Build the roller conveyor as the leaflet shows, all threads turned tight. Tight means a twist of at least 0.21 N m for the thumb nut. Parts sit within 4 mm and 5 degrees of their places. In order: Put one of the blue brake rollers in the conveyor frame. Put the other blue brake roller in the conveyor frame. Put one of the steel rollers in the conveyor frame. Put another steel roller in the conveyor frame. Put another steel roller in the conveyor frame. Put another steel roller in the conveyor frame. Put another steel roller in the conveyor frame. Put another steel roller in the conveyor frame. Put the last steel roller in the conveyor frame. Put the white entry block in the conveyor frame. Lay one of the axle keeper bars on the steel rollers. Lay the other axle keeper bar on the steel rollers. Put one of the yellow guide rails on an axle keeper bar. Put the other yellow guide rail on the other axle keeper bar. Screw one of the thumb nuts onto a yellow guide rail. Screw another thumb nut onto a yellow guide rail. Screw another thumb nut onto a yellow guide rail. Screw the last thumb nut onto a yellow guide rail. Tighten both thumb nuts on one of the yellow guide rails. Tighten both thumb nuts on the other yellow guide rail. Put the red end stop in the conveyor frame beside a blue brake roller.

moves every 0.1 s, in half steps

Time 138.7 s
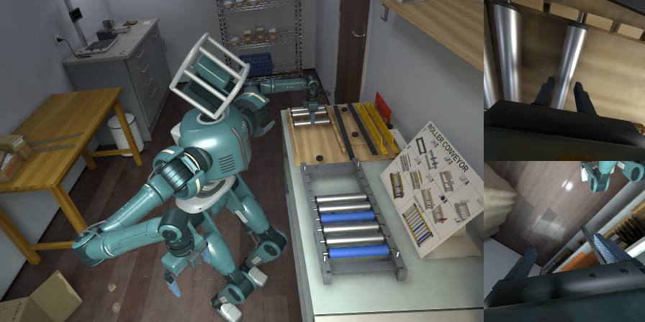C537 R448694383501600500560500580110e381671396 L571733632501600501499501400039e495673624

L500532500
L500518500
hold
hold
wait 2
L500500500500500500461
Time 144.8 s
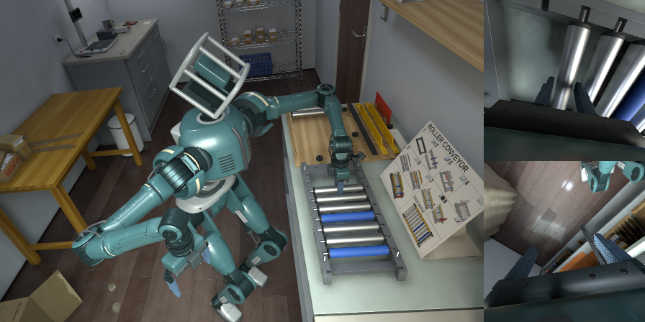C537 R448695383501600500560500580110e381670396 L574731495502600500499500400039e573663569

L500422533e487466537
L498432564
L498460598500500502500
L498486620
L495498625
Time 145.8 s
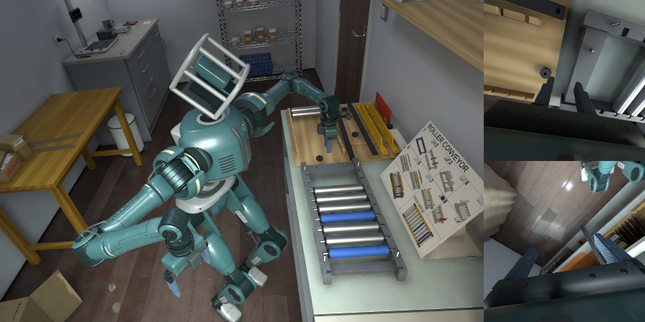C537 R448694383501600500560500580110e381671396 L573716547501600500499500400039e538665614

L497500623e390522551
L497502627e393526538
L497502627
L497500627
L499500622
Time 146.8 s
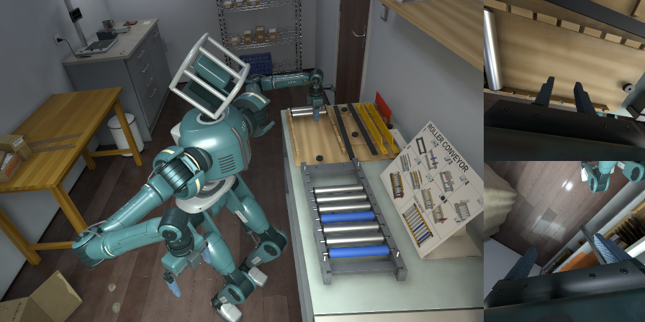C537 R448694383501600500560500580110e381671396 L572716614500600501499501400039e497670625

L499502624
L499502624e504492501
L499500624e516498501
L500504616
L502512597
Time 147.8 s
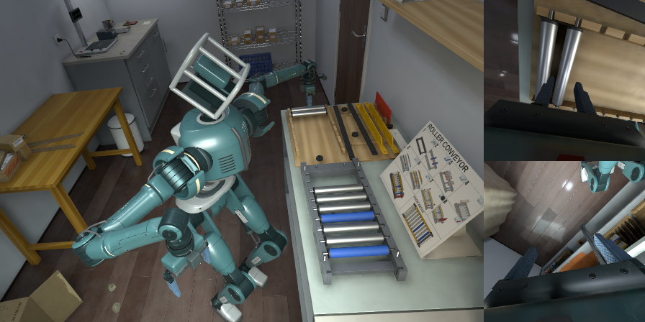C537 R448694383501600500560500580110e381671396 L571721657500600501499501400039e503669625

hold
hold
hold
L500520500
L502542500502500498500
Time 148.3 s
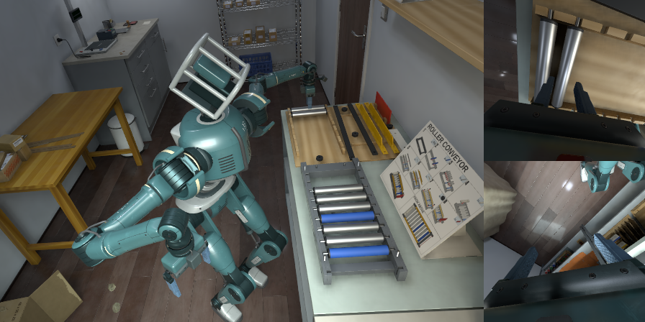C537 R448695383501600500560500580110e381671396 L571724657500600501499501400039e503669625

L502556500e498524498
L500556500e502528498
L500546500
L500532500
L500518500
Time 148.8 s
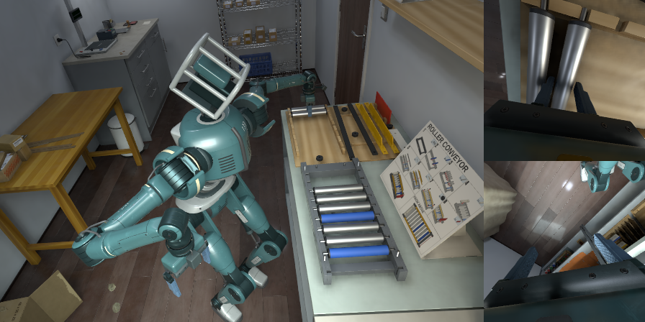C537 R448694383501600500560500580110e381671396 L571736657501600502499502400039e503674624

hold
hold
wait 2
L500500500500500500461
hold
hold
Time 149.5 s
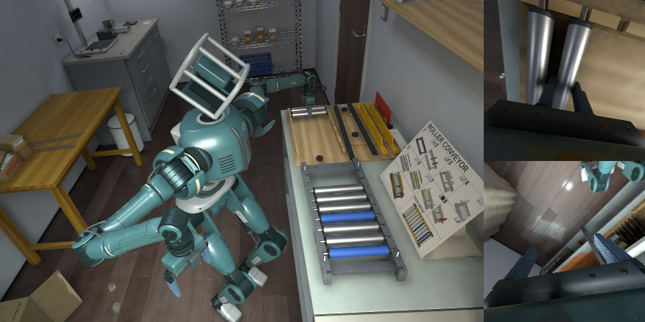C537 R448695383501600500560500580110e381671396 L571736657501600502499502400031e503674624

hold
L500486500
L500462500
L499430494
L499406484e495472505
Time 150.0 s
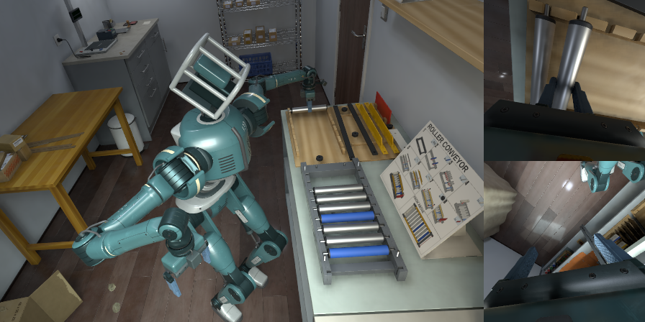C537 R448694383501600500560500580110e381671396 L571726657501600502499502400031e502671624

L502410455e486482503
L502438416
L503468385
L503488373498500500500
L502498369e494508499
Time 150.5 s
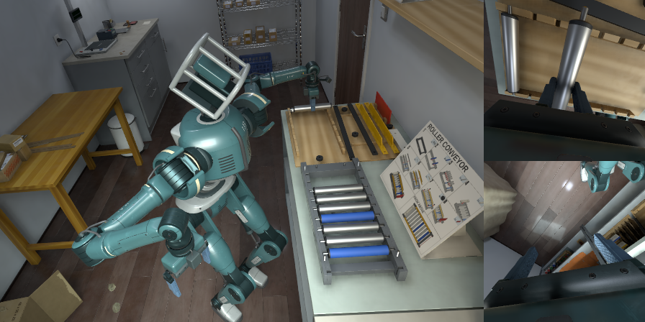C537 R448694383501600500560500580110e381671396 L572715631501600502499502400031e496668625

L501502367e506512499
L504500369e514510499
L503500367e526506499
L503500367e542502498
L503500367e551500499
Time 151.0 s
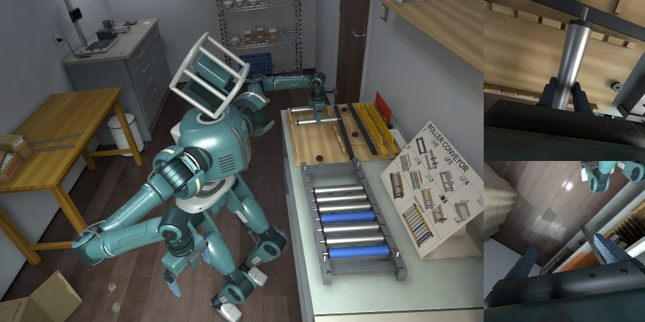C537 R448695383501600500560500580110e381670396 L572715597502600502499502400031e501670625

L503500367
L503500367
L502500369498500502500
L503500367e601490475
L504498369e609490463
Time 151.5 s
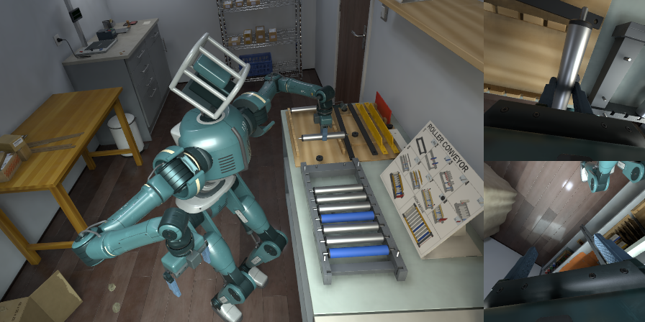C537 R448694383501600500560500580110e381671396 L573715562501600501499501400031e522667621

L504498369e613484452
L504498371
L504498371
L504498371
L504500369
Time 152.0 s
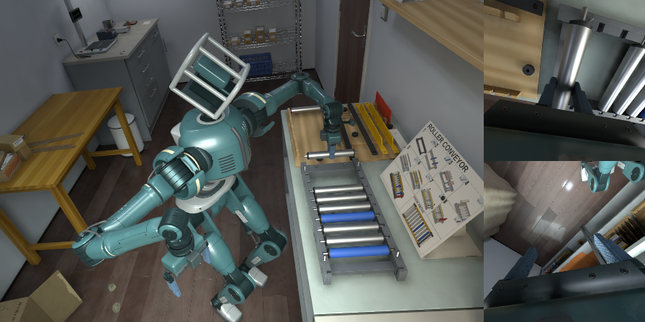C537 R448694383501600500560500580110e381671396 L574715528501600501499501400031e552662603

L504504379
L503514396
L502522426
L502530457e522496457
L503526481e509500484
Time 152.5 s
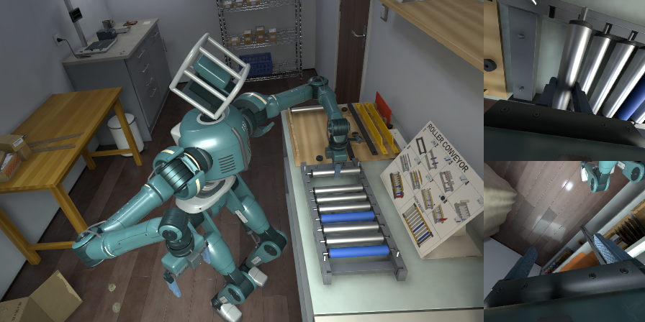C537 R448695383501600500560500580110e381671396 L574721507501600501499501400031e568660582

Le502500498
L500502500
L500498500500500498500
hold
hold
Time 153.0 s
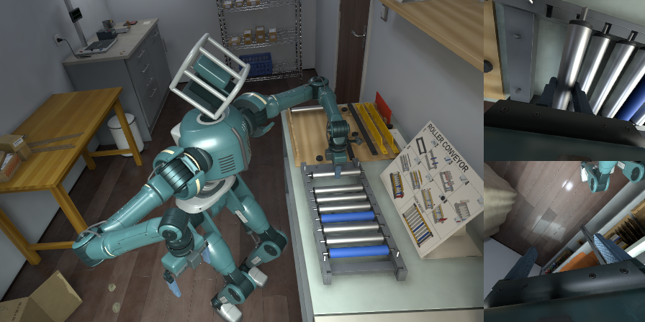C537 R448694383501600500560500580110e381671396 L574722507502600500499500400031e568660582

hold
hold
L500514502
L500532502
L500542502
L500538500
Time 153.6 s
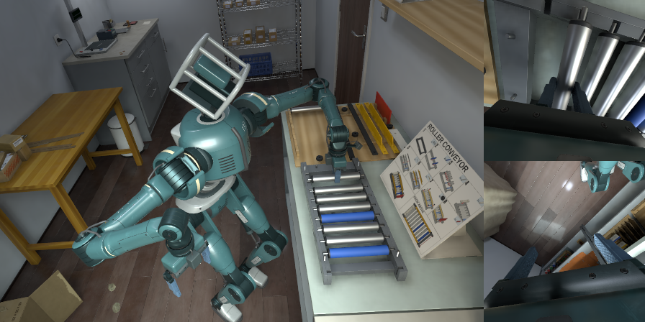C537 R448694383501600500560500580110e381671396 L574728507502600500499500400031e568662582

L498530500
L500522500
L500510500
hold
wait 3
L500502500500502500510
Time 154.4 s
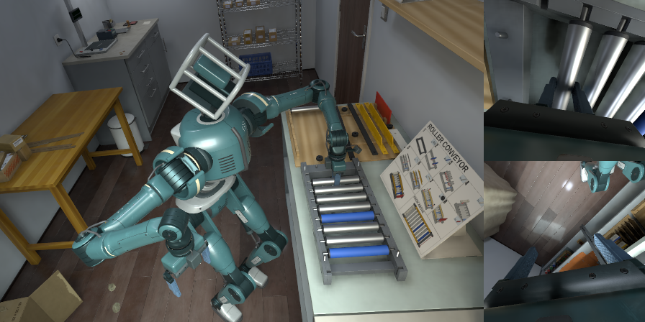C537 R448695383501600500560500580110e381671396 L574732507502600500499500400031e568664581

L500502500500502500508
hold
hold
L500486500
L500462500
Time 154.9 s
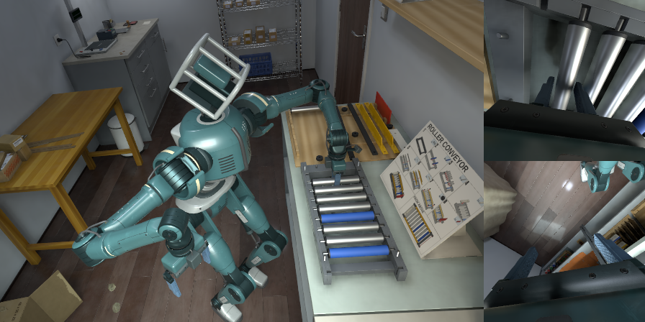C537 R448695383501600500560500580110e381671396 L574730507502600500498500400039e568664581

L500440512500498500500
L500422531
L498432564
L496460596
L496488619500500502500
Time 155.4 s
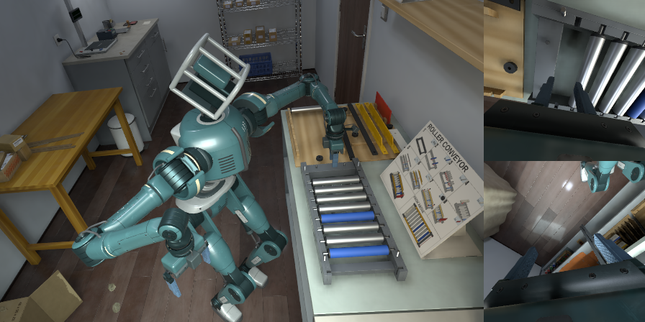C537 R448695383501600500560500580110e381671396 L574716523502600500499500400039e560661594

L497498627
L497500627
L497500625
L497502625e390522564
L497502625e392526551
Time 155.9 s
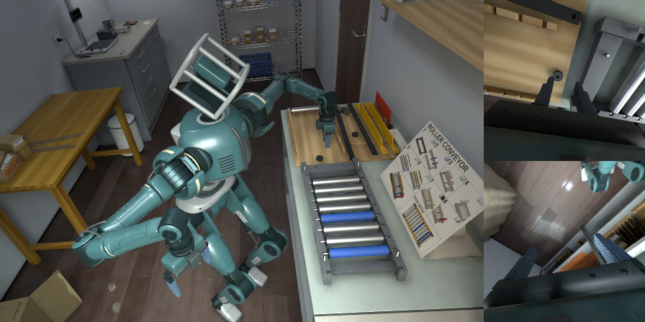C537 R448694383501600500560500580110e381671396 L573716556502600500499500400039e533665617

L497500625
L497500625
L497500625
L497502625e419512513
L497502627e432512507
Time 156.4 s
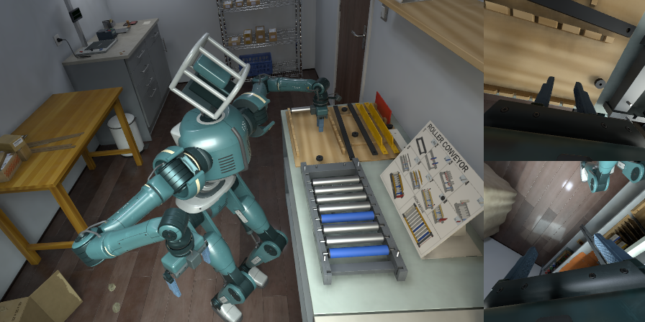C537 R448695383501600500560500580110e381671396 L572716590501600501499501400039e507669624

L499500624e444504504
L499500622e458500502
L497500625e465500500
L497500627e480498500
L499500624e490498500
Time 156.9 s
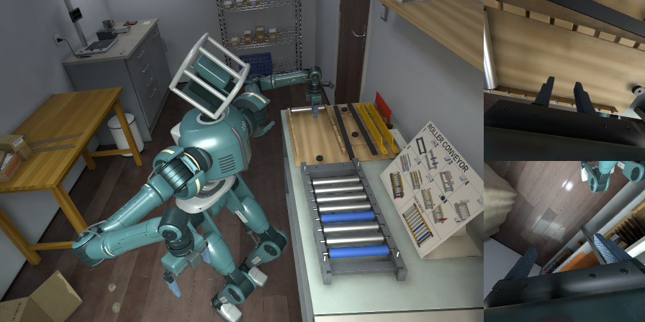C537 R448695383501600500560500580110e381671396 L572716623500600501499501400039e497670625

L499500624
L499500626
L499502626
L501502624e535490500
L502506616e542496496
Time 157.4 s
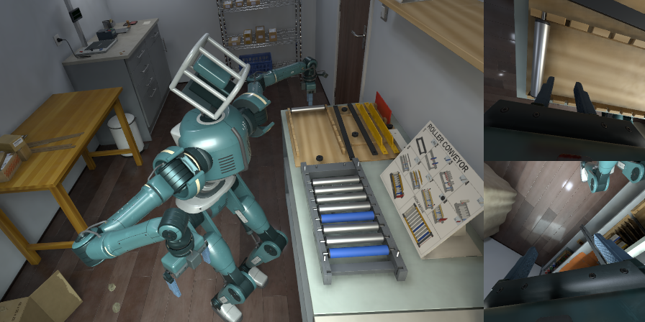C537 R448695383501600500560500580110e381671396 L571716656500600500499500400039e501667625

L502512597e548498495
L502520573
L502526544
L504522520
hold
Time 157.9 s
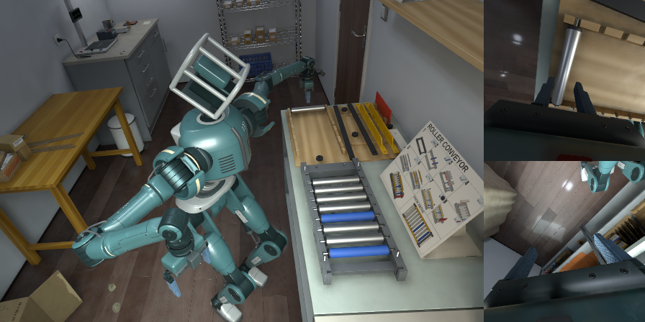C537 R448695383501600500560500580110e381671396 L571721670500600501499501400039e511668624

L502504502
L502500500
hold
hold
hold
L500522500
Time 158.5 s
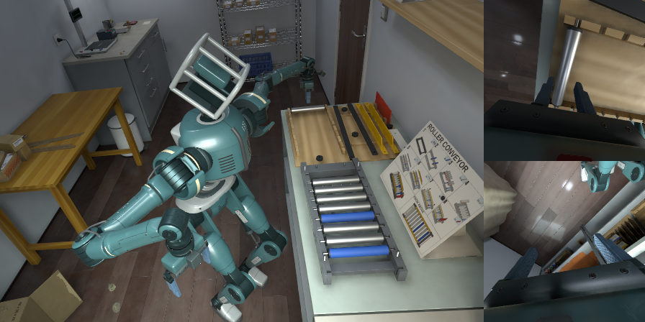C537 R448695383501600500560500580110e381671396 L571722670500600501499501400039e511668624

L502544502502500500500
L502556502
L502554500
L500546498
L500534500
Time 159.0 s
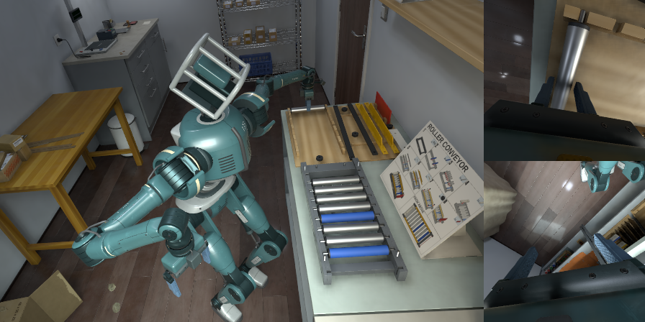C537 R448694383501600500560500580110e381671396 L571735670500600502499502400039e511672623

L500518500
hold
hold
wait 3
L500500500500500500461
hold
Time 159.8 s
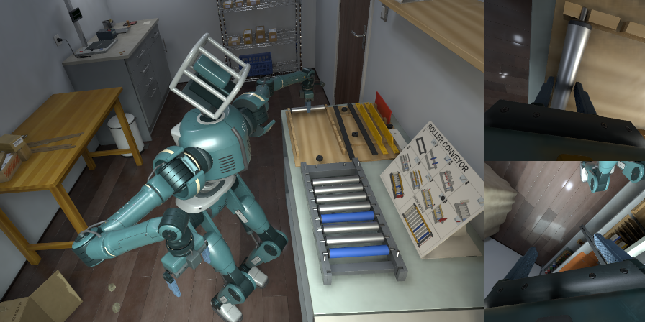C537 R448695383501600500560500580110e381671396 L571736670500600502499502400039e512673623

hold
hold
L500496500
L500480500e498502500
L500460500e494492501
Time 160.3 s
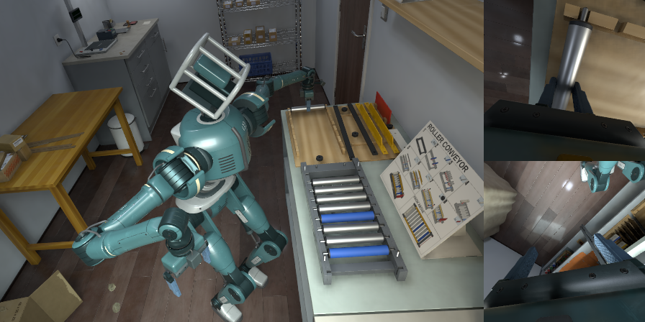C537 R448694383501600500560500580110e381671396 L571734670500600502499502400031e511673623

L500438500e494478503
L498424500e494472503
L500420500
L500426500
L502440500
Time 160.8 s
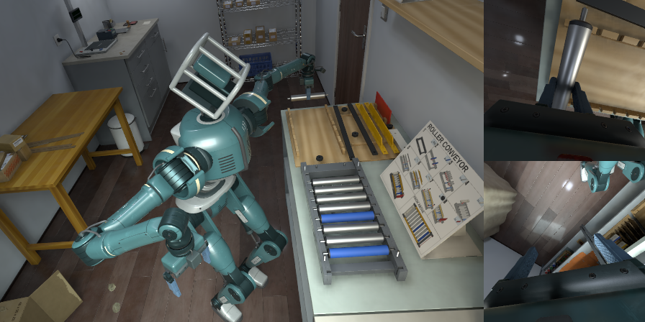C537 R448694383501600500560500580110e381671396 L571715670500600502499502400031e511666624

L502456500
L500476500
hold
hold
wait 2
B499501499
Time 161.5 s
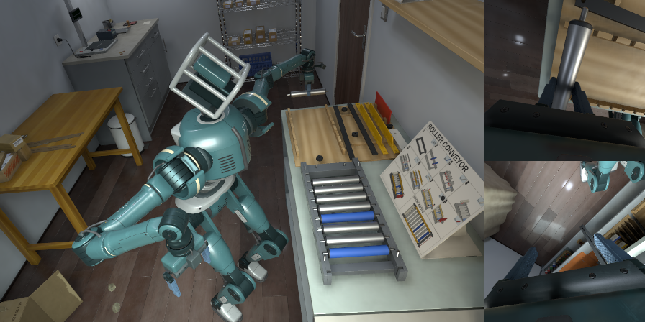C537 R448694383501600500560500580110e381671396 L571711670500600502499502400031e511664624

B496504494
L500498500 B489509483
B481516469
B474523457
B469528447
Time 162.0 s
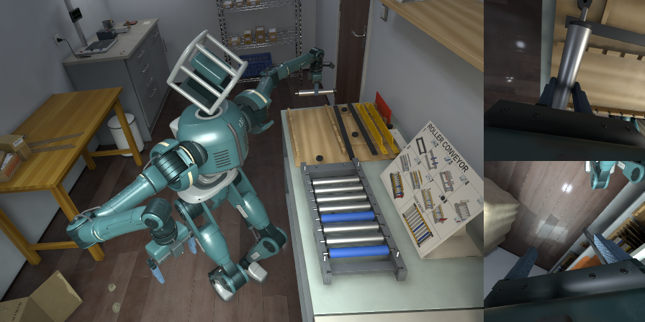C537 R433695395501600500567500574110e370671412 L585711669500600502489502401031e518663628

B464532440
B460536433
B459538431
B459539429
B460538431
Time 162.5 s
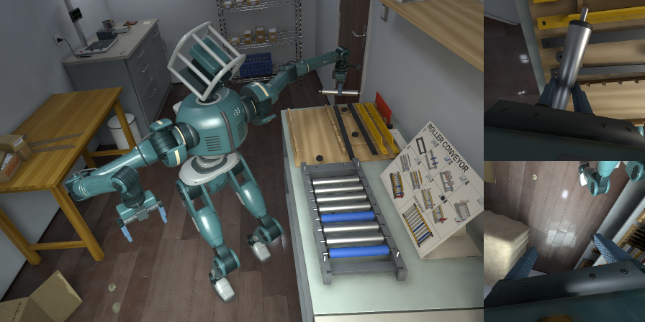C537 R402694433501600499584500555110e345671463 L617711660501600502465502406031e542663637

B462536435
B466531442
B471526451
B477520461
B484514473
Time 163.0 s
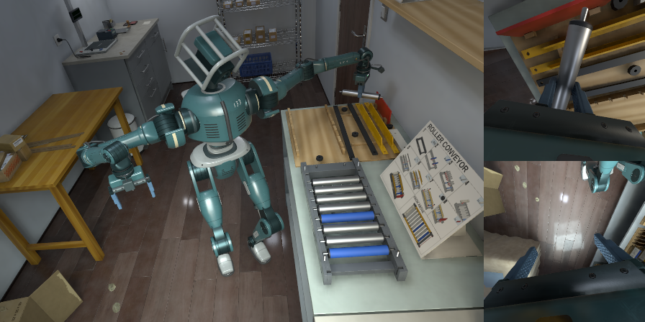C537 R386694465501600499592500538110e335671509 L639711648501600502448502415031e562663640

B492507486
hold
hold
hold
hold
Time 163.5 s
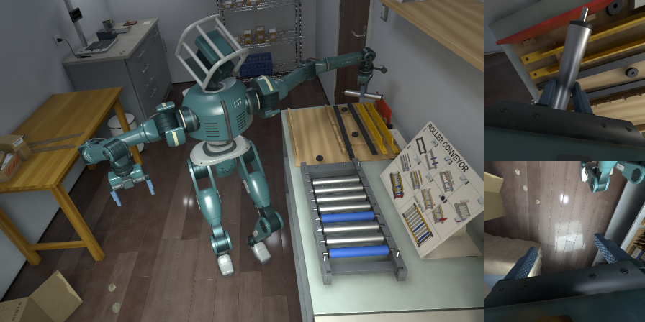C537 R385694467501600499593500537110e334671514 L640711647501600502447502415031e565663640

hold
hold
L487500477500498500500
L474500448501494499500
L460500420501490499500
L449500403503488500500e465514524
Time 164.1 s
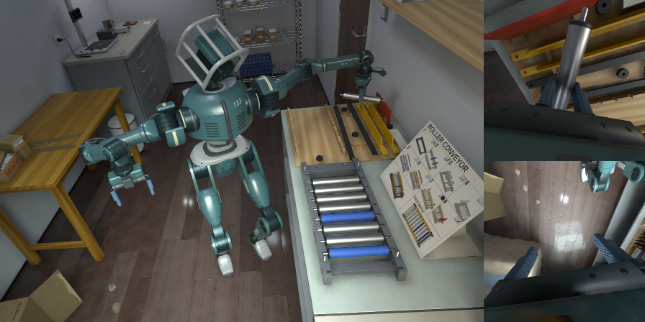C537 R385694467501600499593500537110e334671514 L635711638502600503450503413031e559664644

L443502390503486500500
L440504384503486500500
L438502381501484501500e491506505
L438502381501484501500e503510497
L438502378503486500500e517504489
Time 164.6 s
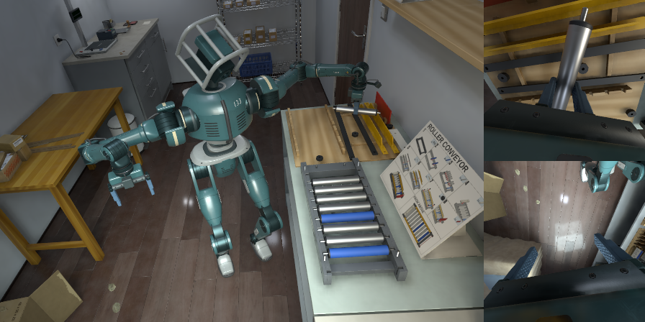C537 R385694467501600499593500537110e334670514 L620712608503600506462506408031e556667646

Re500502500 L439502380503486500500e529498482
L439502380503484500500e538500473
L441500378501484499500e549496461
L439504382503486500500e556496452
L439502380503486500500e564490439
